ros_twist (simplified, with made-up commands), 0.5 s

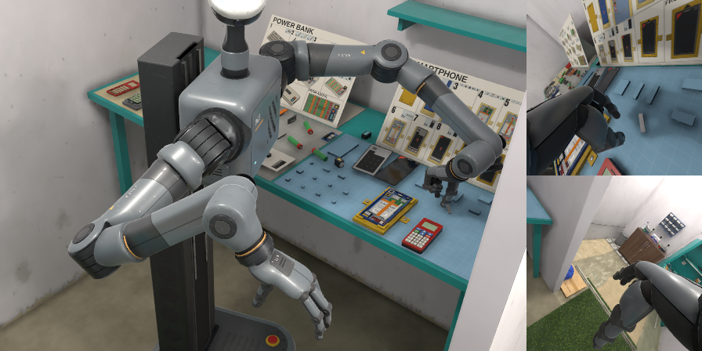R 352 -495 253, 0 0 -100, 100 0 0, 96, tips 17 -13 122, 29 106 123, 6 107 125, -18 107 121. L 582 221 50, -1 -1 -100, 62 -78 0, 13, tips 16 -26 123, 25 -67 125, 6 -44 75, -13 -40 67. Base. Camera 519 -1188 1026, -25 78 -57, 95 32 2

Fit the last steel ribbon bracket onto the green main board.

right_twist: {linear: {x: 0.000, y: 0.000, z: 0.000}, angular: {x: 0.00, y: 0.00, z: 0.00}}
right_gripper: {position: 0.096}
right_thumb: {thumb_x: 0.000, thumb_y: 0.000, thumb_z: 0.000}
right_index: {index_x: 0.000, index_y: 0.000, index_z: 0.000}
right_middle: {middle_x: 0.000, middle_y: 0.000, middle_z: 0.000}
right_ring: {ring_x: 0.000, ring_y: 0.000, ring_z: 0.000}
left_twist: {linear: {x: 0.033, y: 0.025, z: -0.028}, angular: {x: -0.01, y: 0.00, z: -0.16}}
left_gripper: {position: 0.014}
left_thumb: {thumb_x: 0.000, thumb_y: 0.000, thumb_z: 0.000}
left_index: {index_x: 0.000, index_y: 0.000, index_z: 0.000}
left_middle: {middle_x: 0.000, middle_y: 0.000, middle_z: 0.000}
left_ring: {ring_x: 0.000, ring_y: 0.000, ring_z: 0.000}
cmd_vel: {linear: {x: 0.000, y: 0.000}, angular: {z: 0.000}}
